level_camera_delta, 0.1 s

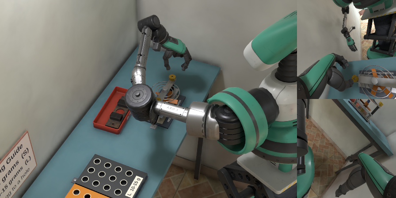R 465 1430 1321, 0 100 1, -99 0 17, 96, tips 15 -12 123, 21 106 124, 4 106 125, -12 107 122, -28 104 102. L 106 1154 1358, 0 100 1, -100 0 -9, 42, tips 15 -18 124, 24 -76 125, 6 -76 125, -10 -40 64, -22 -39 58. Base. Camera 2123, 0 70 71, 100 0 0

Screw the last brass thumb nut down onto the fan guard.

R500500500t500500500m500500500r500500500l500500500 L516474492500500500502t500501500i500499500m500499500r499500501l500500501 B500500500
